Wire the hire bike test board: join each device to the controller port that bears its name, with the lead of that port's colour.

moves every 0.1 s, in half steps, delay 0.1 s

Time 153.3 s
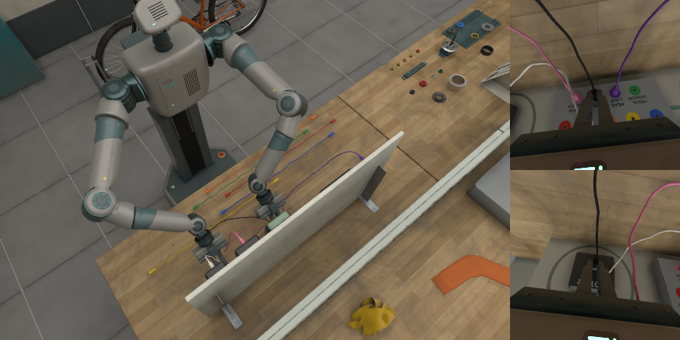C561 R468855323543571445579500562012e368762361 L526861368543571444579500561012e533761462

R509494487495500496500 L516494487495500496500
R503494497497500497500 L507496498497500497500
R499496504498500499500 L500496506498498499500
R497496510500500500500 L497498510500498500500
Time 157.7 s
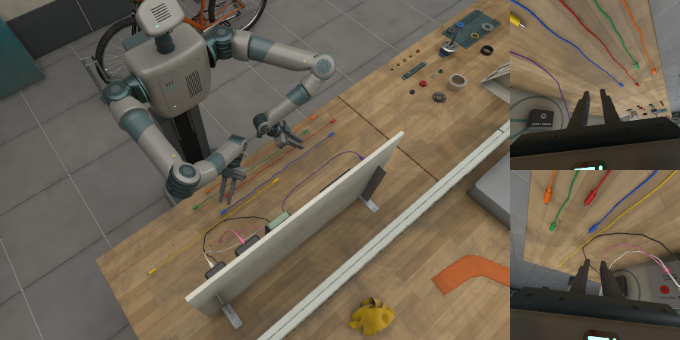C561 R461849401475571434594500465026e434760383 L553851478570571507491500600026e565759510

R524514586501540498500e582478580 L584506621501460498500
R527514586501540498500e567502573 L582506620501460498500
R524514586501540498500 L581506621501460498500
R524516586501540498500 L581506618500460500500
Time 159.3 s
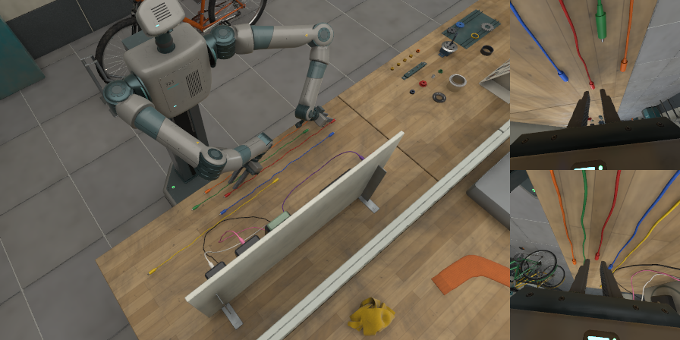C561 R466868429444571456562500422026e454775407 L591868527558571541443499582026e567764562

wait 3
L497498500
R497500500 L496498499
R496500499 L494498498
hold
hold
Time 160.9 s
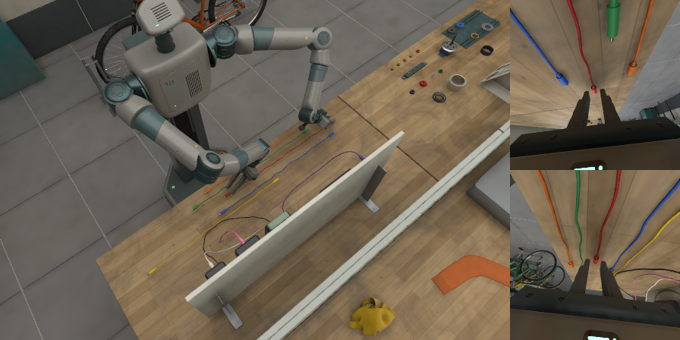C561 R463874425444571457562501421026e451777405 L596874528557571542440500580026e566767561

R483522489 L512520510
R488514492 L506512508
R493508496 L503506505
L502502501
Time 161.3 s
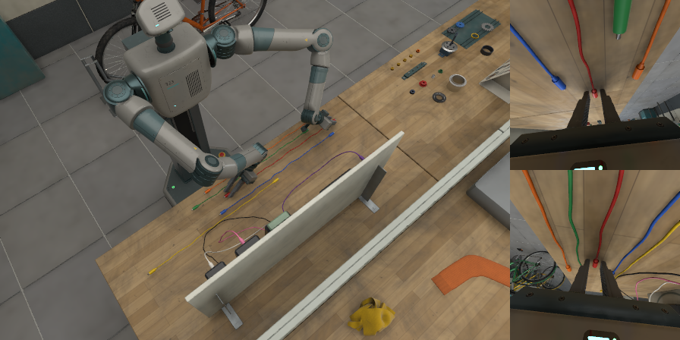C561 R460878423444570456561500421026e449780404 L598878530557571542440500580026e566769561

hold
hold
R497500500500500500474 L500498500500500500474
hold
hold
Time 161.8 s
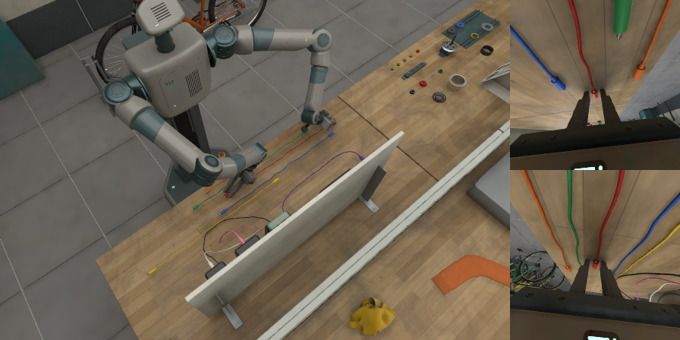C561 R460878423444571456561500421017e449780403 L598878530557571542440500580017e566769561

hold
R498496499 L497494500
R501474498500498500500 L497474497
R507448501500494500500 L494448492
R518420500500482500500 L497424476500508500500
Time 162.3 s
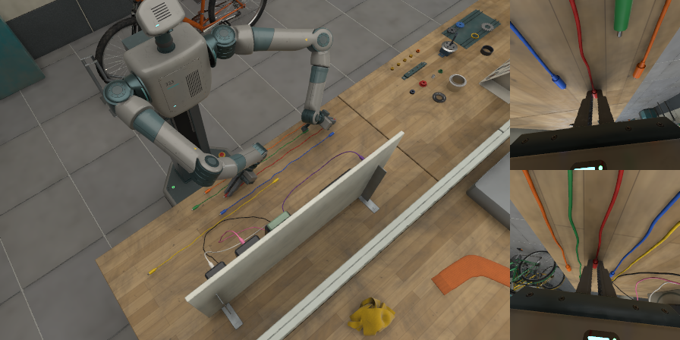C561 R460877423444570456562500421012e449780403 L598877530556571542440500580012e566769561

R530404499500468500500 L500412463501514498500
R541400495500458500500 L502422460501514498500e503468505
R545404493500452500500 L503440466501512498500e504472498
R546410492500450500500 L502462476500508500500
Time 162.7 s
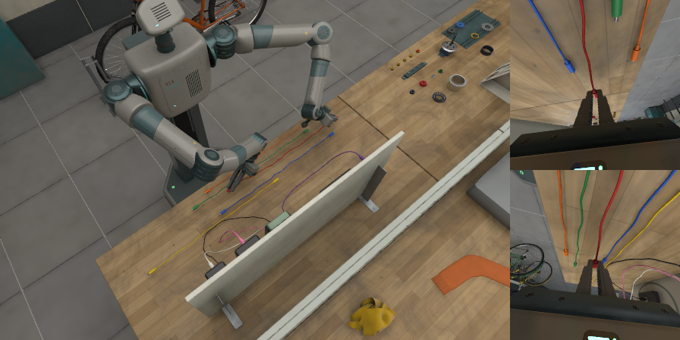C561 R465862422453571448574500433012e452769403 L599864525559571539445500584012e566764564

R547412490499450502500 L501474483500506500500
R544416488499450502500 L498466475500510500500
R544422482500450500500 L497452461498516499500
R540430474500450500500 L492442448500522497500
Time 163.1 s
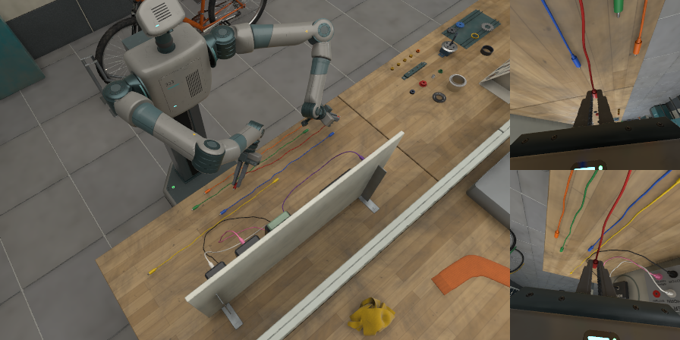C561 R473849421469571437590500456012e455756404 L599859521561571536449500586012e567761564

R537440463500450500500 L485442443501526498500
R533450452500450500500 L480444441501528498500
R528460445500450500500 L472448437500528500500
R523470448500456500500 L460448427500534500500
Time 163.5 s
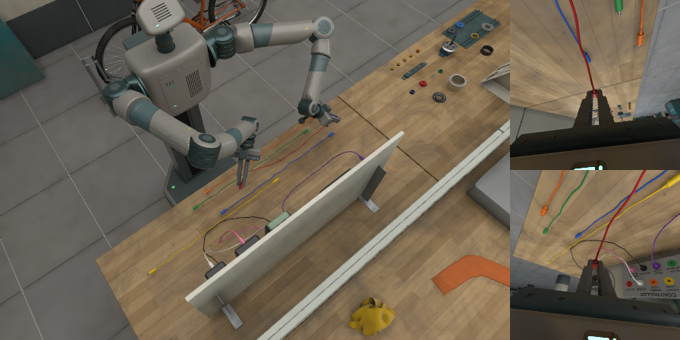C561 R480840415487571431598500482012e453745402 L597851512566570527462500592012e567758564

R518478455500464500500 L448444416500540500500
R514484462498472499500 L440440407500546500500e506478471
R510486467498476499500 L434438402500548500500e507474467
R507488470500478500500 L431436399500550500500e507474461
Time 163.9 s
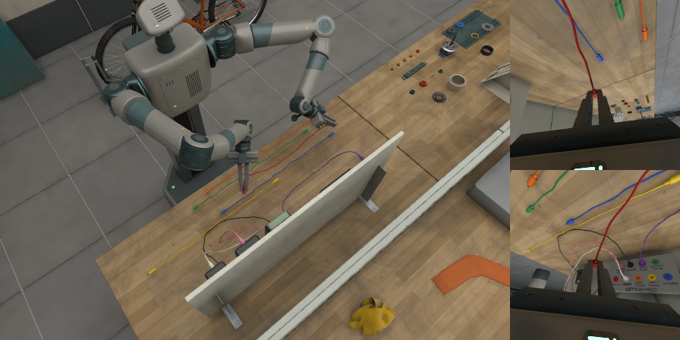C561 R483836407502571429600500502012e448738397 L590842499570571512483500599012e567755562

R507488470500478500500 L428436399500550500500e505472460
R507490470500480500500 L426436398500550500500
R507490470500480500500 L426434395500550500500
R507490470500480500500 L426434395500550500500
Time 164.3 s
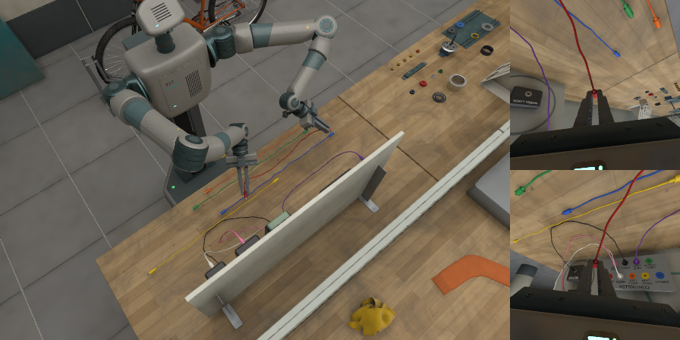C561 R484835403509571430599500513012e444734394 L580834484571571495507500600012e568751556

R507490470500478500500 L425434397498552499500
R507490470501478498500 L424436398500552500500e501462456
R507488470501478498500 L424436398500552500500e499456455
R508488472500478500500 L422434397500550500500
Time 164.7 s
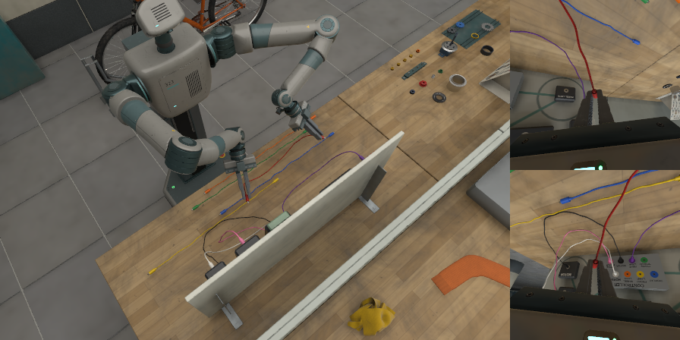C561 R486834398518571432597500526012e440731390 L567823466566571474538500593012e569746549

R506490471500478500500 L422434397500550500500
R509488468498478499500 L422436400498550499500
R511488462500474500500 L428440405500548500500
R517488449500466500500e431498449 L439446411499542502500
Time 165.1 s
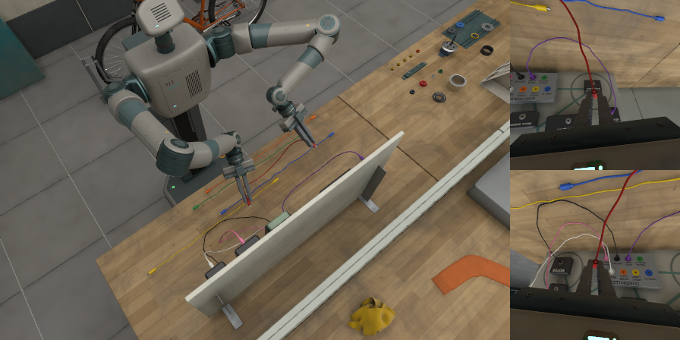C561 R488832393526571434593500537012e434728386 L556813450556571457561499579012e569739541

R526494433500460500500e400524426 L456454413499536502500
R538514415501460498500e397552420 L482466404500530500500e493472462
R549534405500466497500e409574431 L511478391500524500500e493478455
R552546411500476497500e438584450 L544490383e493486447
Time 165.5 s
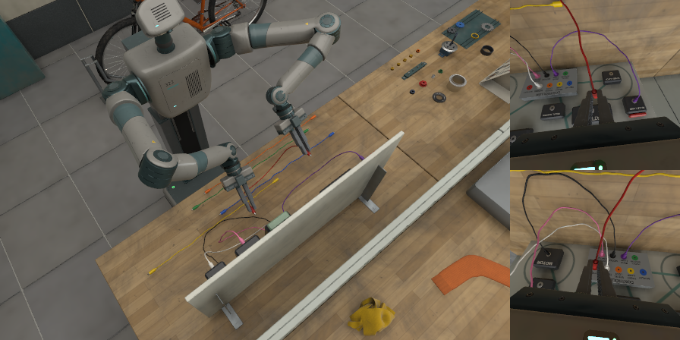C561 R493832382538571441584500555012e422729377 L550806435547571447576499565012e568734536

R550552422e468578470 L569500385e494498445
R551552431 L577506394e494506442
R550548435 L572508409e494510445
R544536443 L558508429e493506452
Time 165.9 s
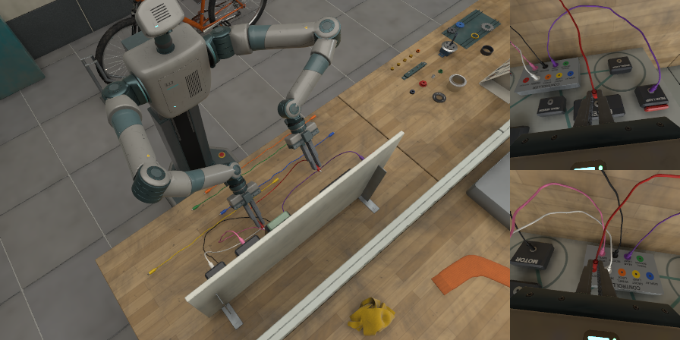C561 R502841369543571445579500561012e414741371 L560806417544571445579499562012e567732527

R534522453 L540506447
R520510470 L524504468498500499500
R510502482 L511500483
hold
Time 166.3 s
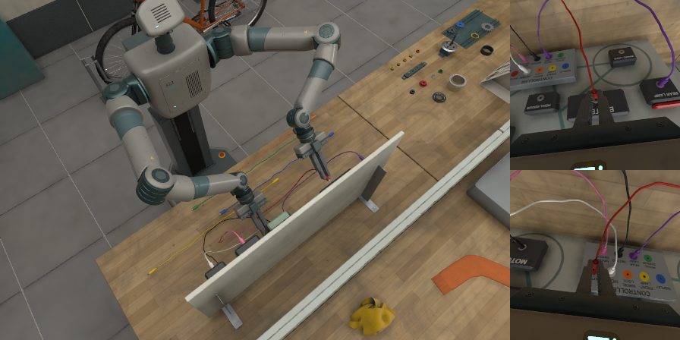C561 R507845362544571445579500562012e416745371 L567808408544571445579500562012e566732521

hold
hold
hold
R503496497 L500498494
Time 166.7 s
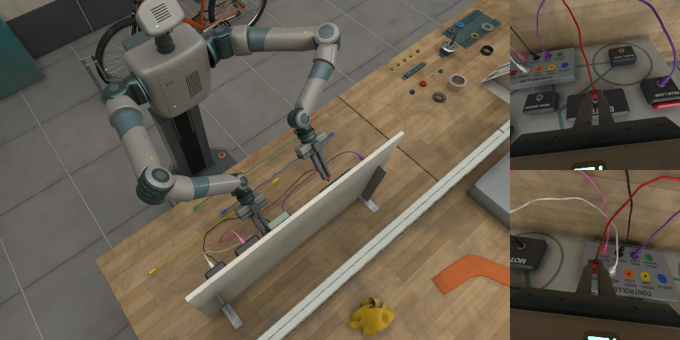C561 R508845361544571445579500562012e416745371 L567808408544571445579500562012e566733521

R505496494497500500500 L503496490498502499500
R506494490 L506496487
R508496488 L506496487
R509496487 L507496485
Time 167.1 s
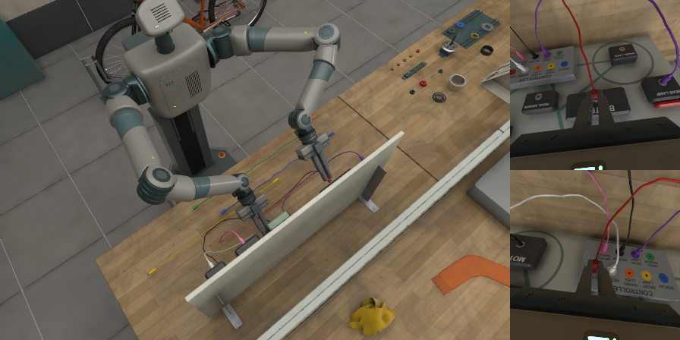C561 R509845360543570444579501562012e417745372 L568808406544570444579500561012e566733520

R510498485 L509496484
R510498482 L510496485498500499500
R511496481497500497500 L514496483
R514496478 L518496479495498496500
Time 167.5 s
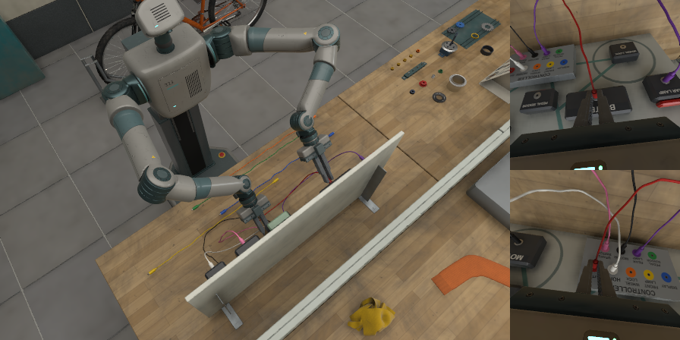C561 R510845358543571444579501562012e417745372 L569808404543571444579500561012e565733519

R516496472 L521496476
R519496469495500496500 L526498472
R519494469494500495500 L529498469494500495500
R517494470
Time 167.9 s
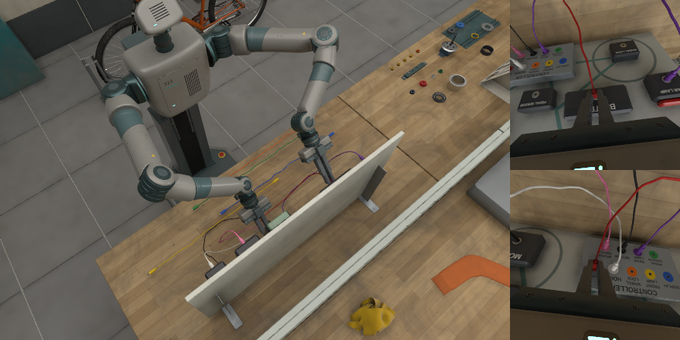C561 R511845357543571444579501562012e418746373 L570808403543571444579500561012e565733517

hold
hold
R517494470
hold
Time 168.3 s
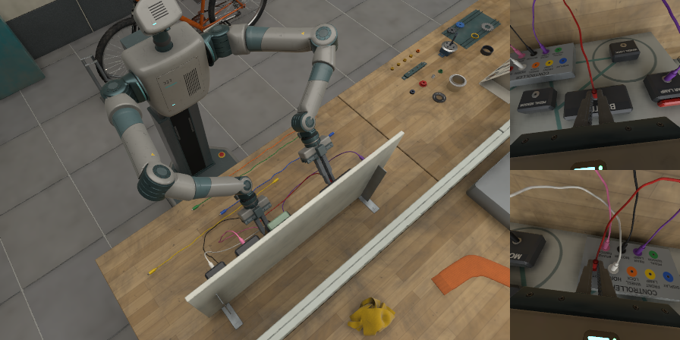C561 R511845357543571444579501562012e418747373 L570808403543571444579500561012e565734517

hold
R510496482495500496500 L513498485495500496500
R502496494497500497500 L504498495497500497500
R497498500498500499500 L499498502498500499500
R494498508500500500500 L493498505
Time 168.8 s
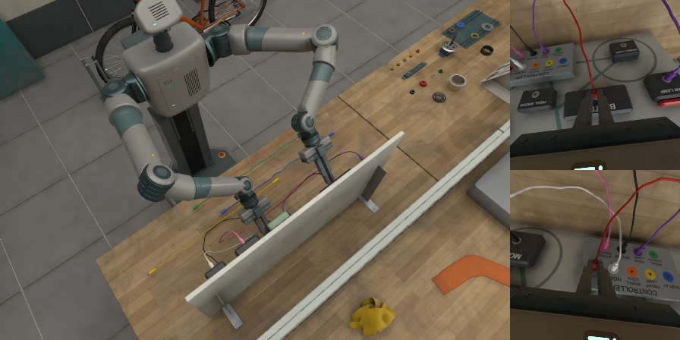C561 R511845357543571444579501562012e418746372 L570808403543571444579500561012e565734517

L492498506500500500500
hold
hold
hold
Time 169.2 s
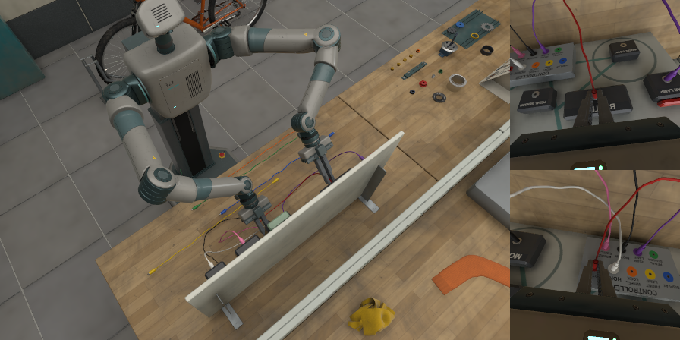C561 R511845357543571444579501561012e417746372 L570808403543571444579500561012e566733518

hold
L495496503500500500500 B500500500
hold
hold
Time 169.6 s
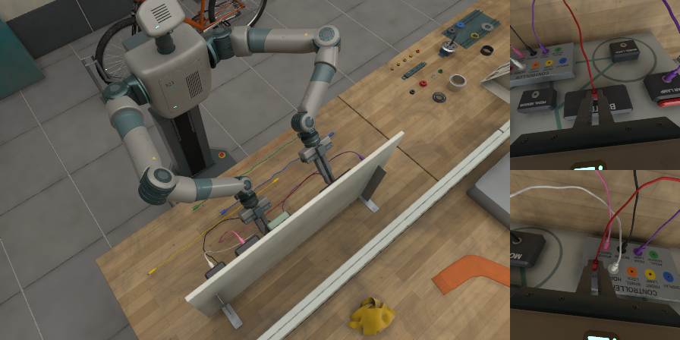C561 R511845357543571444579501562012e417746372 L570808403543571444579500561012e566733518

hold
L496496502
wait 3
R494498508502500501514 L496496502500500500514
hold
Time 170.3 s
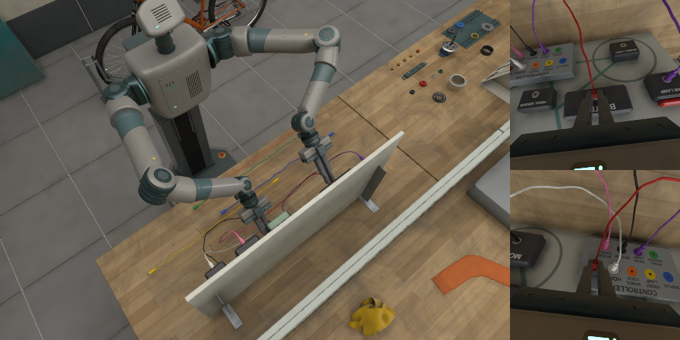C561 R511845357543571444579501562017e417746372 L570808403543571444579500561013e566733518

R495496503500500500500
hold
R496496502 L495496503
R486480514 L483480520
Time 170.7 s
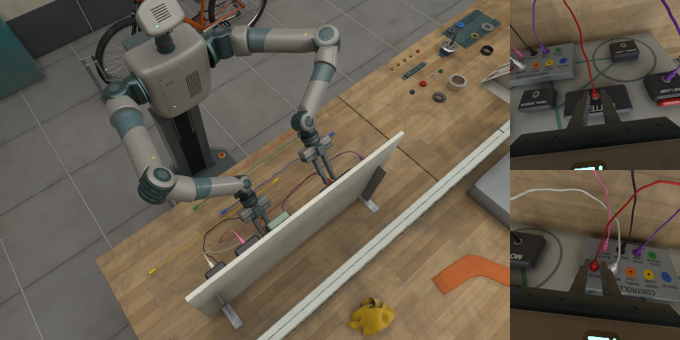C561 R511845358543571444579501562026e417746372 L570807403543571444579500561026e565733518

R470462535500502500500 L468462541500498500500
R450444562500506500500 L449440567500490500500
R430438585500512500500 L436434588500482500500
R417444598500518500500 L436442600500470500500e494460519
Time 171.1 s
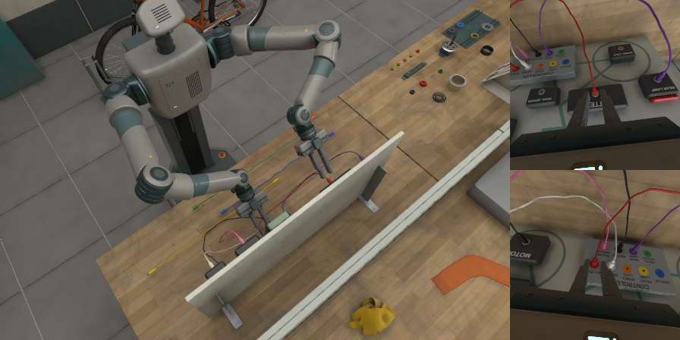C561 R506839364542571444580501560026e416742371 L565802410544571445578500563026e566731522

R412454601500526500500 L448464605503460500500
R414472595500536500500e540490524 L473492600503454500500
R423486584500544500500 L496520594503450500500
R435502573499548502500 L518544586500448500500
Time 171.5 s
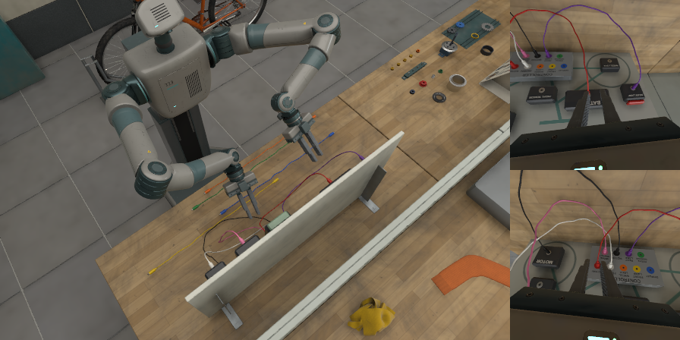C561 R494833378536571439586500551026e417737373 L558796424553571453566500575026e565726525

R445512561499550502500 L531558581500446500500
R453518552499552502500 L539566578501448498500
R457522545500552500500 L540568576501448498500e505538478
R464526540500552500500 L540568573501448498500
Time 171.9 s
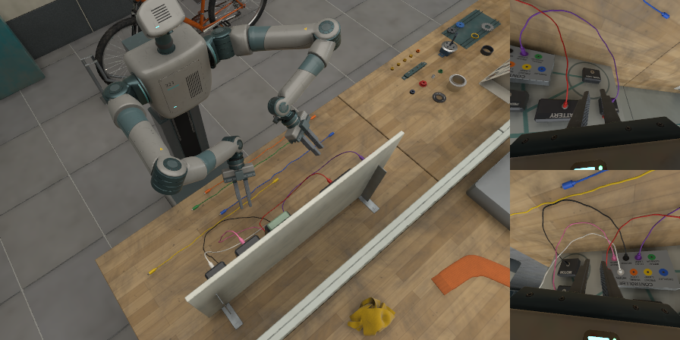C561 R485834389516571431597501523026e427742378 L563806438565571473539500592026e566730523

R465528538500550500500 L540568573500448500500
R467530535500550500500e548542536 L539570575500448500500
R469530534499550502500e550526540 L539572578500448500500
R470530535499550502500e554512548 L537572584501448498500
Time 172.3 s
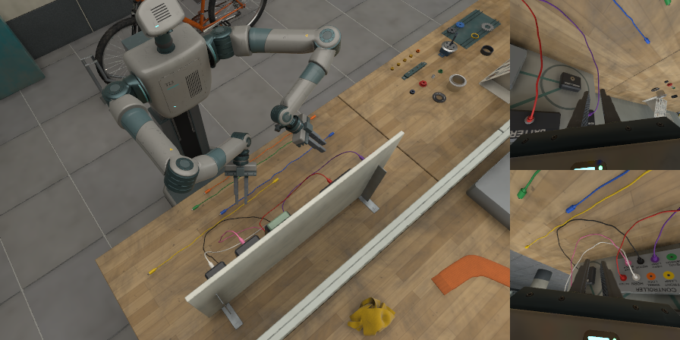C561 R480839395496571430600501495026e435749383 L570817450570571492511500599026e567737521

R470530535500550500500e548506543 L533576591501448498500
R472530536500550500500e541514538 L530580601501448498500
R472530534500552500500e534516534 L525582610500448500500
R470532535500552500500e531522532 L520584619500450500500
